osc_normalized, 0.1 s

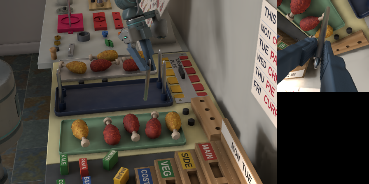R 604 -311 204, 12 -45 -88, 94 33 -4, 13. Camera 77 -1534 912, 31 80 -52, 93 -38 -2

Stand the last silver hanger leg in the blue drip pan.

[-0.110, 0.125, -0.011, -0.015, -0.008, -0.077, 1.00]
